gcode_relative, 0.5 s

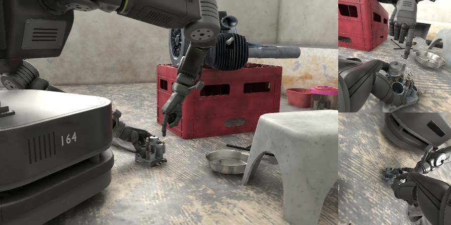R 496 -218 107, 22 -18 -96, -74 61 -28, 0, tips 28 65 79, 24 94 101, 5 33 54, -8 31 49, -19 32 46. L 422 -154 36, -15 -73 -67, -98 21 -1, 64, tips 12 -5 105, 19 -81 105, 6 -81 105, -9 -36 47, -18 -35 43. Camera -521 -758 409, 85 48 -21, 49 -87 0

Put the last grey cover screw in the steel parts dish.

T1 G91 G1 X-37.3 Y-16.2 Z12.7 A0.5 B0.0 C-46.8 S0.0
T2 G91 G1 X0.0 Y0.1 Z0.0 A0.0 B0.0 C0.0 S48.9
